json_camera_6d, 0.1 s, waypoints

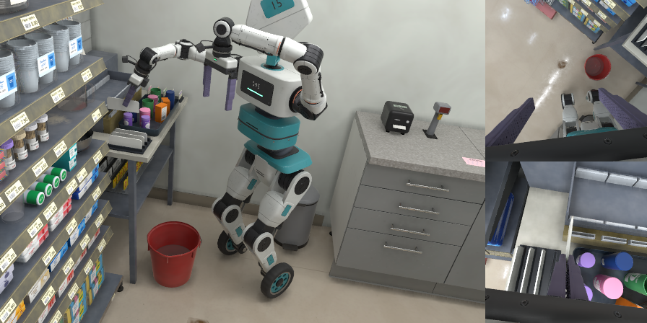R -536 -269 1942, -51 73 47, 11 -48 87, 3. L -93 -224 1534, -12 86 49, -62 -45 64, 128. Base. Camera 952, 12 -86 -49
{"right": {"position": [-0.536, -0.269, 1.942], "rotation": [-0.856, -0.491, -0.162, 0.111, -0.481, 0.870], "gripper": 0.003}, "left": {"position": [-0.093, -0.224, 1.534], "rotation": [-0.776, 0.227, -0.588, -0.619, -0.453, 0.642], "gripper": 0.128}, "base": [0.000, 0.000, 0.000]}

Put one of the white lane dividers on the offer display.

{"right": {"position": [-0.614, -0.310, 1.976], "rotation": [-0.855, -0.496, -0.154, 0.120, -0.478, 0.870], "gripper": 0.000}, "left": {"position": [-0.093, -0.224, 1.534], "rotation": [-0.776, 0.228, -0.588, -0.619, -0.452, 0.642], "gripper": 0.128}, "base": [0.000, 0.000, 0.000]}
